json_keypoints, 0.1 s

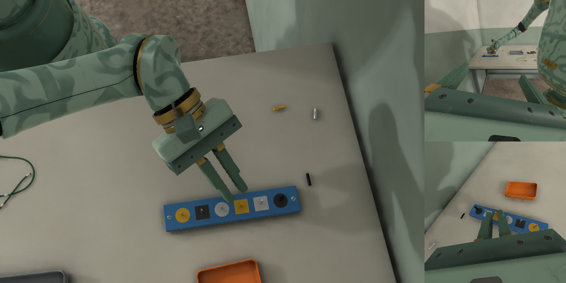R 376 -621 57, 32 -77 -55, -92 -38 0, 13. L 358 108 234, -7 -99 -8, -96 9 -26, 110. Camera 325 -744 658, 7 31 -95, 96 -27 -2
{"right": {"points": [337.7, -529.3, 123.3, 391.4, -615.1, 56.8, 360.9, -627.8, 56.8]}, "left": {"points": [367.1, 227.1, 243.2, 295.8, 113.8, 217.0, 420.9, 101.9, 250.1]}}

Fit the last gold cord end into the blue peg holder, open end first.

{"right": {"points": [335.4, -524.2, 133.4, 388.8, -610.2, 66.8, 358.3, -622.8, 66.8]}, "left": {"points": [367.1, 227.2, 243.3, 295.8, 113.9, 217.0, 420.9, 102.0, 250.2]}}
